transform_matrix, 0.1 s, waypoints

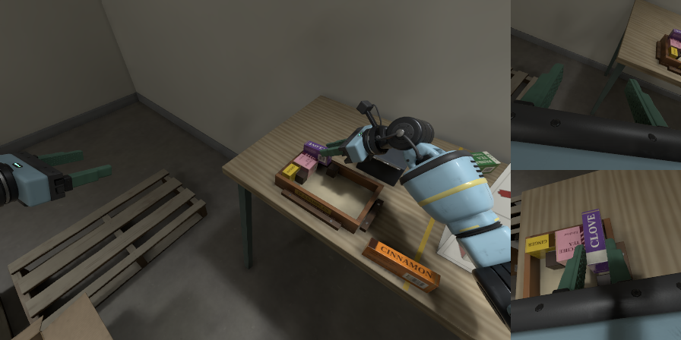R 668 -206 93, 51 57 -64, 75 -66 1, 26. L 501 333 202, 79 -44 -44, -48 -88 1, 81. Base. Head 0 46. Camera 167 0 528, 70 0 -72, 0 -100 0
right matrix: 0.420 0.752 0.509 0.668 0.485 -0.660 0.575 -0.206 0.767 0.005 -0.641 0.093; gripper: 0.026
left matrix: 0.385 -0.483 0.787 0.501 -0.205 -0.876 -0.437 0.333 0.900 0.007 -0.436 0.202; gripper: 0.081
base: 0.000 0.000 0.000
head: 0.001 0.802

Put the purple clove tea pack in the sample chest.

right matrix: 0.393 0.751 0.530 0.667 0.454 -0.660 0.598 -0.207 0.800 0.006 -0.600 0.087; gripper: 0.023
left matrix: 0.385 -0.483 0.786 0.501 -0.205 -0.876 -0.437 0.333 0.900 0.007 -0.436 0.201
base: 0.000 0.001 0.001
head: -0.002 0.802
